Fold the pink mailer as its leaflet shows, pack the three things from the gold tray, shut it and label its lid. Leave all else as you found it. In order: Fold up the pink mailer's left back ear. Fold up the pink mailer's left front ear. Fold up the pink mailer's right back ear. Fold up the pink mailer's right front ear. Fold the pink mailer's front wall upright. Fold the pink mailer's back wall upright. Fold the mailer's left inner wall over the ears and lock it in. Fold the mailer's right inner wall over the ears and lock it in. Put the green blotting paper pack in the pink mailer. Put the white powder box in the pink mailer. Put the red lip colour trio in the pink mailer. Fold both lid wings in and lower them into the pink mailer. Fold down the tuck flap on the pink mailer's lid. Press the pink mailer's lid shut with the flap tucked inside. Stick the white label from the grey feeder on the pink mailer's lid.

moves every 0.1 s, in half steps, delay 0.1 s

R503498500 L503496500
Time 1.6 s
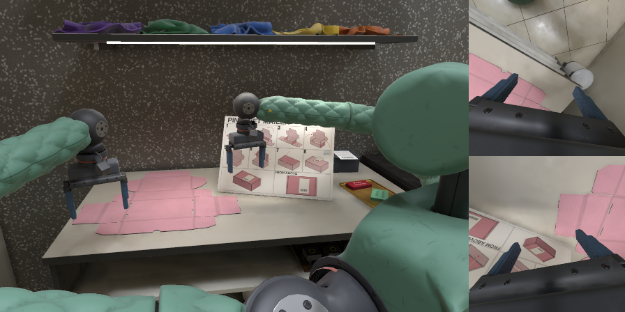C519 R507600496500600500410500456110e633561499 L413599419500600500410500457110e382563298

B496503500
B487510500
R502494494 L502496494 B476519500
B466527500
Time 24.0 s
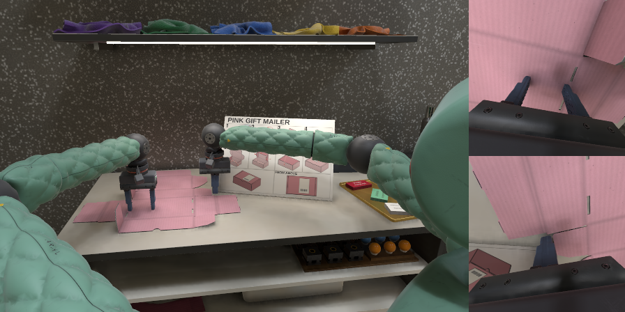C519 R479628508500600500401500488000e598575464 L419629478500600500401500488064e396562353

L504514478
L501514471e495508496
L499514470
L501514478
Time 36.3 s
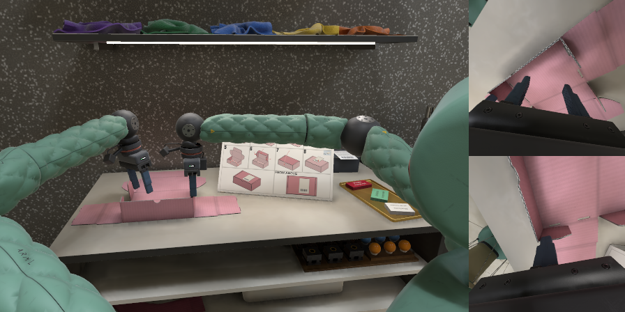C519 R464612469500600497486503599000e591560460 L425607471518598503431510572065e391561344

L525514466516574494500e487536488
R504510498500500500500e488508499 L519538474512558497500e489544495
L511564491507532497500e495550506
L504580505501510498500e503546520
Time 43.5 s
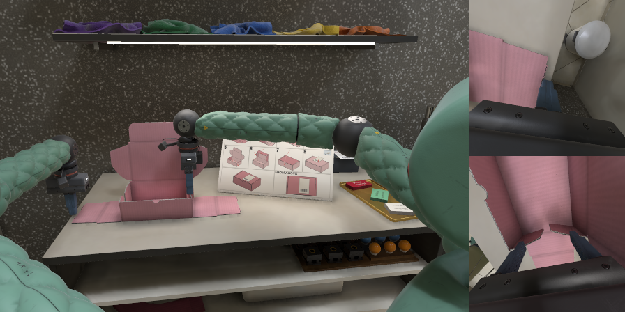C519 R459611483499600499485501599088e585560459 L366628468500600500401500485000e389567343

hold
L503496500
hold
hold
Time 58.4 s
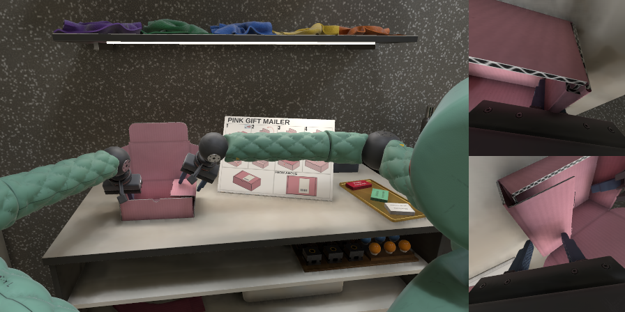C519 R458613489460578548409459492056e608572464 L407627486495587550400499490009e385567335

R501522508506502467493
R503524507504500471500
R504530505503500472494
R505530504503500475500
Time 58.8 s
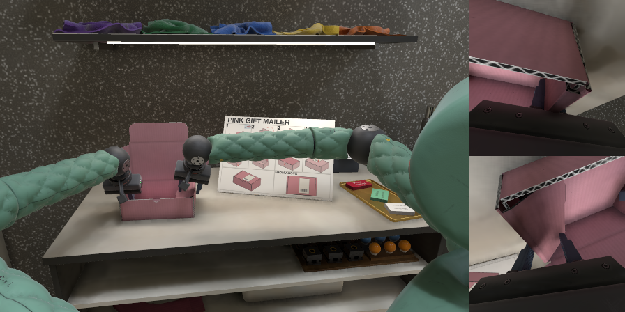C519 R457618491480584551402482491045e596567463 L407627486495587549400499491009e385567334

R506532502504500478490
R509526501504500481500
R508524499501500486490
R513510499500500493487
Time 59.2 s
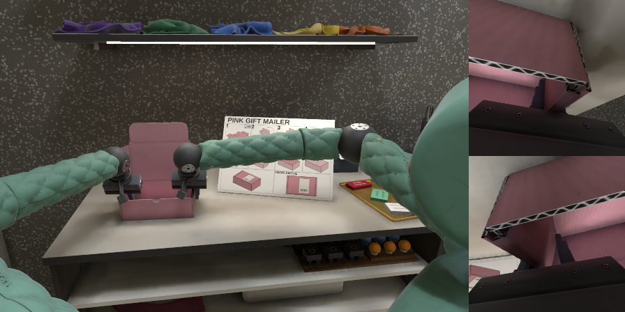C519 R459624491494585553400498491029e589566461 L407627486495587550400499491009e385567334

R517502500500500497490
R522498501498500499490
R520498502500500497490
R515498503501500496490
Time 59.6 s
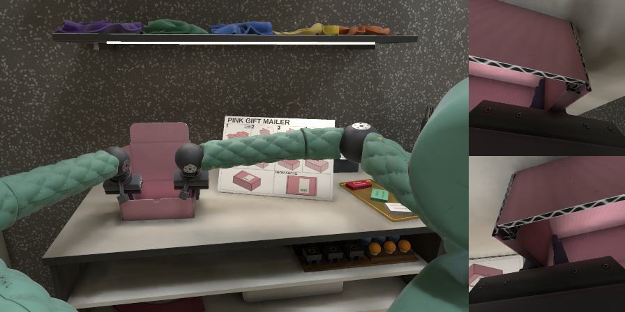C519 R461624491494585553400499490019e591565461 L407627486496587550400500492009e385567334

R510498503500502497491
R508498503500502497492
R506498502501500498493
R504498501501500498495
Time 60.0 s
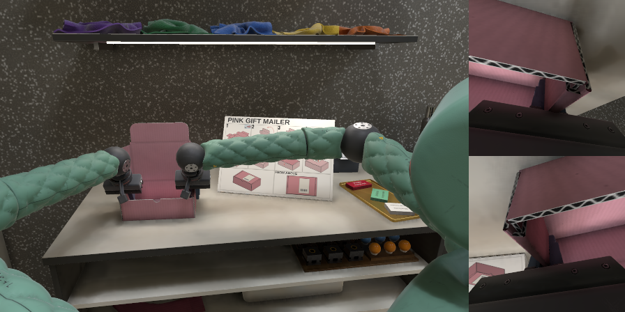C519 R462624491495585552400500491010e591565461 L407627486496587550400500491009e385567334

R504498501500500500495
R504498501500500500495
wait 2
R503506500502500501507
R501514498502500501509
R501522498
R501528498
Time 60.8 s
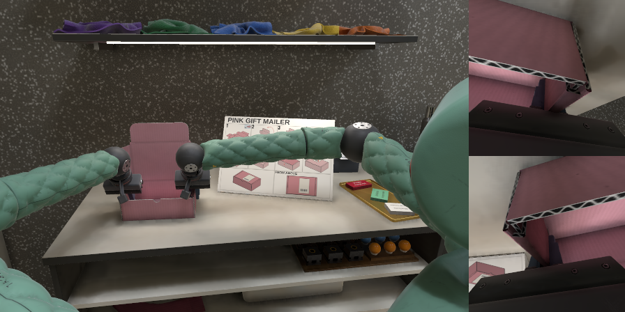C519 R462625491495585553400500491010e590566461 L407627486496587550400500491009e385567334

R503526500
R502532501
R502536501
R502540504
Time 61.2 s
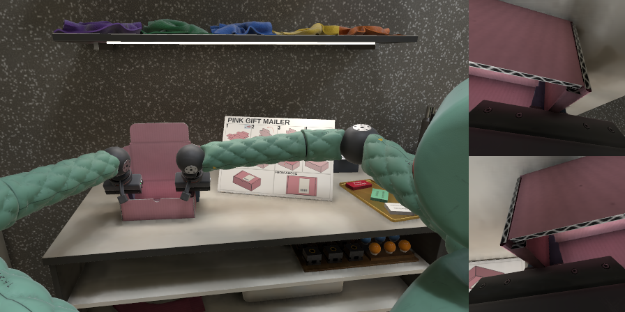C519 R462626491495586550400500491010e590567462 L407627486495587550400500491009e385567335

R502540504
hold
R501526506512500501500
R501516506
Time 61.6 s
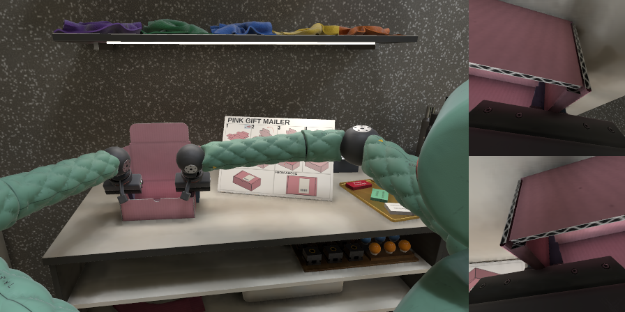C519 R462627491495587548400500491010e590567462 L407627486495587550400500491009e385568335

R501514506
hold
hold
R502504504509500501514 L500500503509500501515
R502490501 L501488498
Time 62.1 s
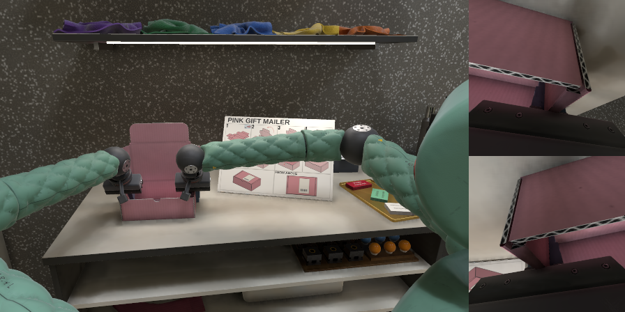C519 R462627491495587549400500491010e590567462 L407627486496587550400500491009e385567335

R502468494 L503466490
R506442482 L505438479507502500500e494486481
R509418470 L506414467504504501500e495474479
R519412467502502501503 L500404463500508500505e497474480
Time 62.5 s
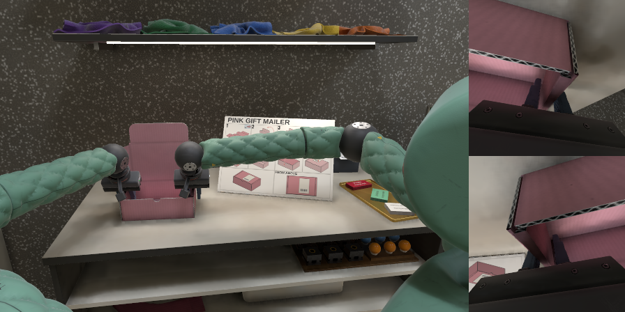C519 R461621490495585552400500491024e591563461 L407621484496585552400500491024e383565331

R544428477497504500500 L479410465492526501500
R571450490494506501505 L458422470482546504506
R592464499492510501500 L445432470476560505500e505514524
R604476503489510502505 L438436470474566506505e510538544
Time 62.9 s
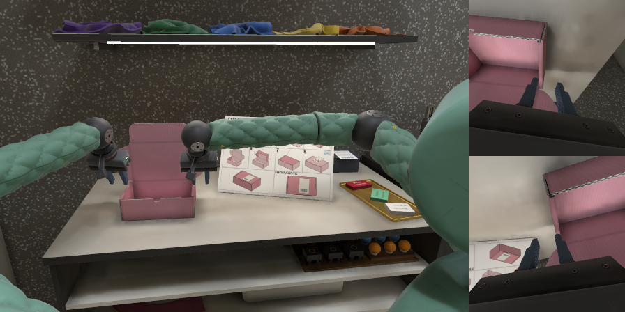C519 R471605484496586551400499494032e600555461 L402602476504588546401498511035e382559325

R613478505489510502500 L436442469475566504500e518534557
R623478504489512502505 L442448471478560504500
R630478505486514502500e604506496 L461460479485542504500
R634486505486514502504 L485480489492518504500
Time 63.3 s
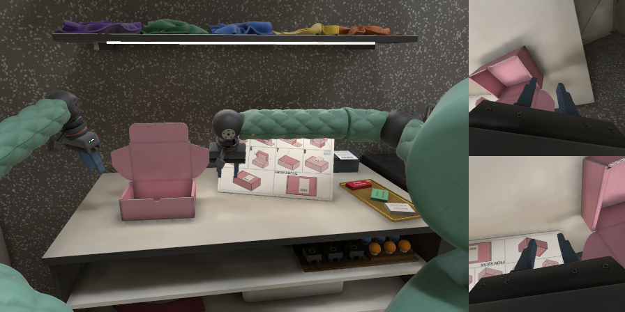C519 R494601485499590544400497502042e623555461 L388589470519595524418502557040e385563332

R631496506486512502500 L501494496498504503500
R633502507486512502505
R630504507487514501500
R631504506487514501505e603526473
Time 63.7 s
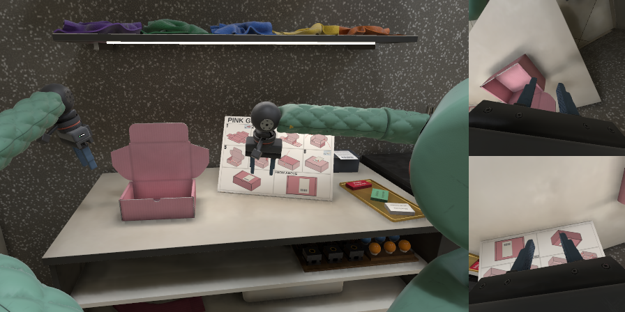C519 R523599487500594535401496512051e649558458 L386587468519596519423503564040e386561334

R631502506488512503500e603524466
R631502506488512503505e602524460
R631502506487514501500 L501498498
R629502506487514501504
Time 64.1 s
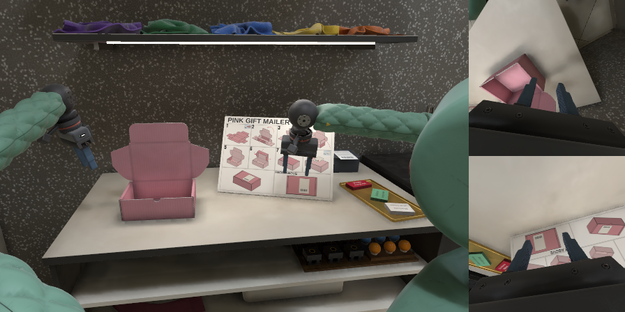C519 R556600489501597525403495523061e681564446 L386587469519596519423503563040e386561334

R627502508486512502500
R631504506486512502505e586526446
R627504508489512502500
R624504513489512502505
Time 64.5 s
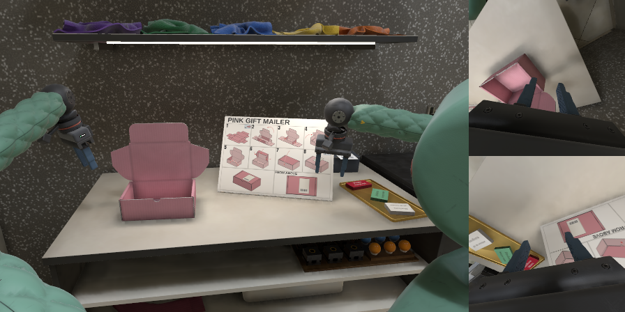C519 R585602490501599515406496533070e702570433 L386587469519596519423503563040e386562334

R621510520487512501500
R622516529487514501504
R613518532489512502500e540518462
R611522531489512502500e537514462
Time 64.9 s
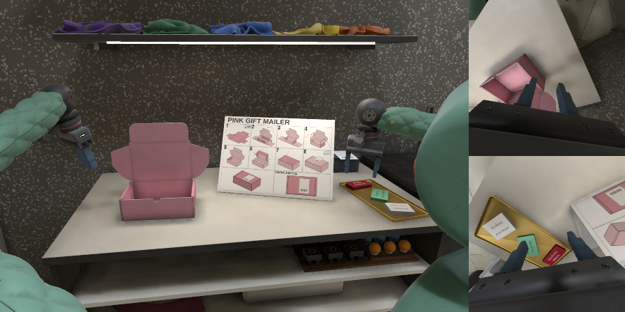C519 R608604495501600507409498541079e712575424 L386587469519596519423502563040e386562334

R587526523493510500500
R552532513496506499500
R524524505
R507510500
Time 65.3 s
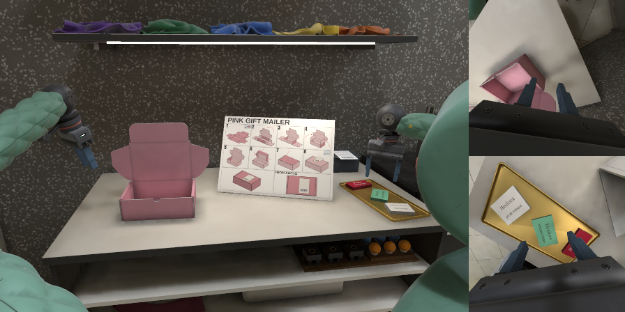C519 R627611500500600500412500547079e720578416 L386587469519596519423502563040e386562334

R501498498
hold
hold
hold
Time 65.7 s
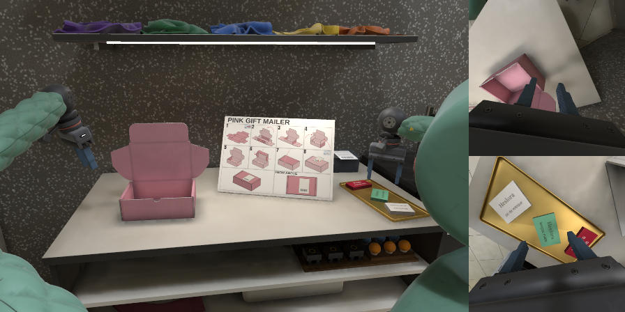C519 R629612501500600500412500547079e720579415 L386587469519596519423503563040e386562334

hold
R497496498 L497498498
hold
hold
R500500497500500500495
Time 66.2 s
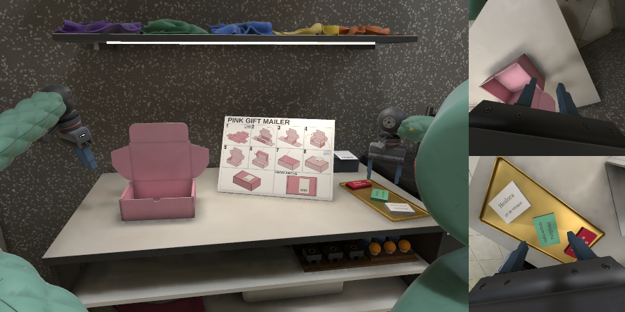C519 R628612501500600500412500547079e720579415 L386587469519596519423503563040e386562335

R500516497
R500536500500498500500
R500550503500498500496
R500554503500498500500
